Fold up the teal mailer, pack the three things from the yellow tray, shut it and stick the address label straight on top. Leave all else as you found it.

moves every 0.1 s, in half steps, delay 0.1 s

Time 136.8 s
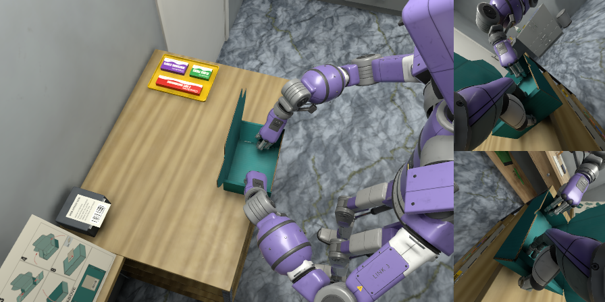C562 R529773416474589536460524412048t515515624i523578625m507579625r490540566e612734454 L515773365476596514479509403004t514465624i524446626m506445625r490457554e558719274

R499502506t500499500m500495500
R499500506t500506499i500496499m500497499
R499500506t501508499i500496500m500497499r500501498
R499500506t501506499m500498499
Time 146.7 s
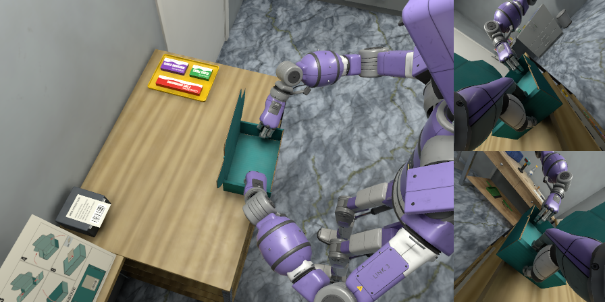C562 R529773420473596499470491405006t515537623i523557624m506558625r490544555e617731460 L515773364477596514479509403010t514468625i523444626m507442625r490456555e558719274

Lt501504500m500495500r500503507
Lt501500500i500495500
Lr500502511
L503514497
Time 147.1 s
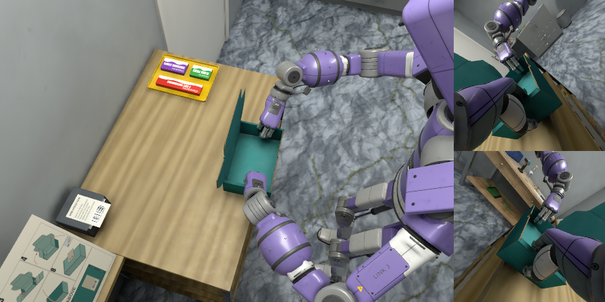C562 R529773420473596499470491405006t515537623i523557624m506558625r490544555e617731460 L515773364477596514480509403018t515471624i524437626m507438625r490459558e558719273

L511508496r500500509
L520502494r500500509
L532502492497500497500r500499509
L535504491r500499507
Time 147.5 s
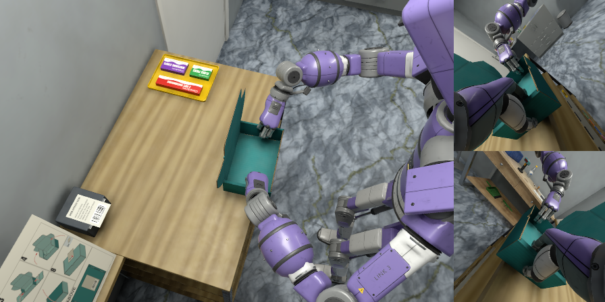C562 R529773420473596499470491405006t515537623i523557624m506558625r490544555e617731460 L518772363477596514480509403017t515469624i523437626m507438625r490460568e560718271

L532508492r500499505
L525508493r500498503
L519510496
L517510497r499499501
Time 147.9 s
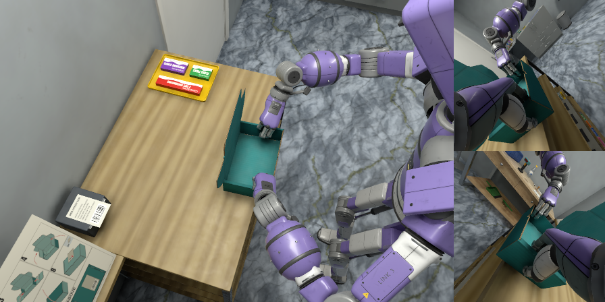C562 R529773420473596499470491405006t515537623i523557624m506558625r490544555e617731460 L523772362477596514480509402017t515469624i523437626m507438625r490459572e562717268

Lr499500500
L507510499
R502508501 Lr500501499
Li501501499
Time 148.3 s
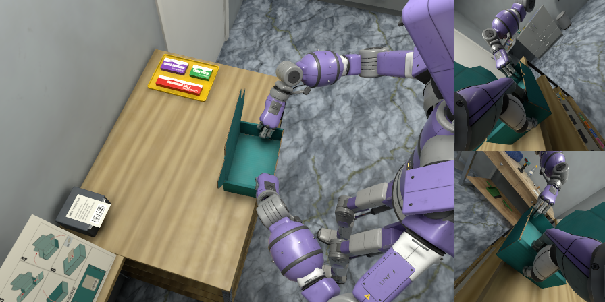C562 R529773420473596499470491405006t515537623i523557624m506558625r490544555e617731460 L524772362478596514480509402017t515469624i523437626m507438625r489459571e562717268

Lr501501499
Rt501507498i500499500m500496498 Lr501501498
Rt500502500m500499500 Lr500501498
Rt500499500i500501500m500501500 Lr500501497
Rt500499500i500502500m500501500 Lr500501497
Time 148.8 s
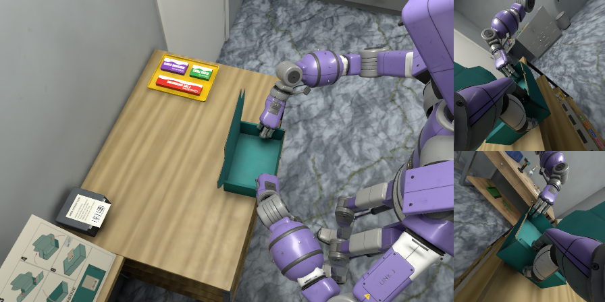C562 R529773420474596499470491405007t515536624i523558624m506558625r490544555e617731460 L525772362478597513480509402016t515469624i524438625m507438625r490460568e562717268

Rt500499500m500502500
hold
Ri500499500
Ri500498500
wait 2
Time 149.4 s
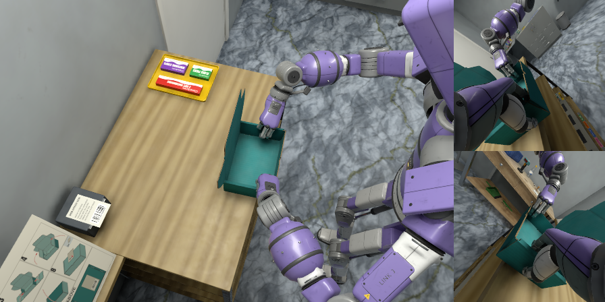C562 R529773420474597499470491405010t515535624i523558624m506561625r490544555e617731460 L525772361478597513480509402016t515469624i524438625m507438625r490460565e562717268

R501510503 L500480500r500500501
Ri500499499 L498456499
L498440499
L502442501
